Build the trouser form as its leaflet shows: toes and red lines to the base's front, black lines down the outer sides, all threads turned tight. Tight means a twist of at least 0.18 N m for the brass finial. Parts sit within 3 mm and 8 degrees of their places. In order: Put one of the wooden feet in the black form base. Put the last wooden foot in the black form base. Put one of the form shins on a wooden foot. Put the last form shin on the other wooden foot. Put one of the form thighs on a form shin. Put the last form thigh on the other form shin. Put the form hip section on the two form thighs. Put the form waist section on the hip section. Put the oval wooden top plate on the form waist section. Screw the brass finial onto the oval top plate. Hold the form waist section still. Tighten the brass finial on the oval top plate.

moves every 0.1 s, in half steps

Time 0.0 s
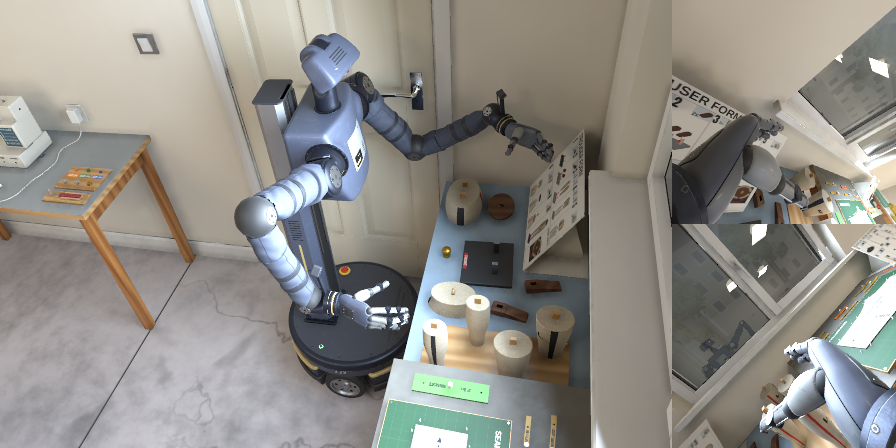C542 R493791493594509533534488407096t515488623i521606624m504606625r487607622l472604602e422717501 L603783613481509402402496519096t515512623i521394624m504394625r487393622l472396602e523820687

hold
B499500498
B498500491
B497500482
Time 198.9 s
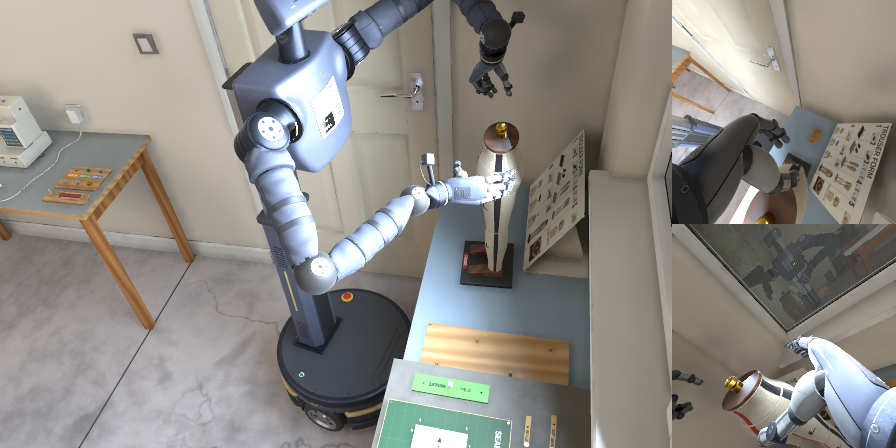C542 R559742550548520586587500451096t515477617i521617618m504618619r488618615l472615594e454734469 L580726612541591491557466425044t515482624i524424625m506423625r490459566l479461560e550663668

hold
hold
hold
hold
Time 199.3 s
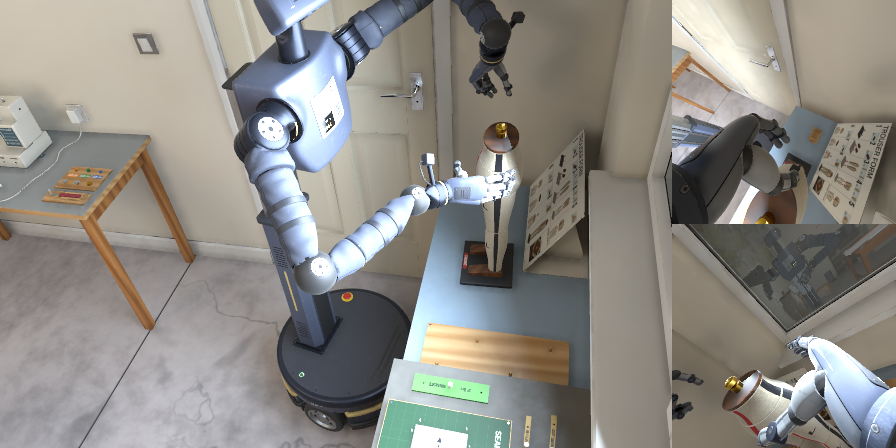C542 R559742550548520586587500451096t515477617i521617618m504618619r488618615l472615594e454734469 L580726612541591491557466425044t515482624i524424625m506423625r490459566l479461560e550663668

hold
hold
hold
hold
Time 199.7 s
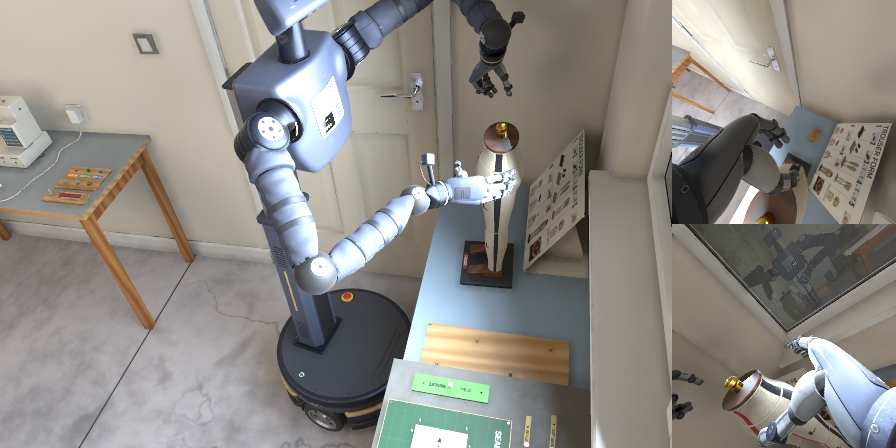C542 R559742550548520586587500451096t515477617i521617618m504618619r488618615l472615594e454734469 L580726612541591490557466425044t515482624i524424625m506423625r490459566l479461560e550663668

done
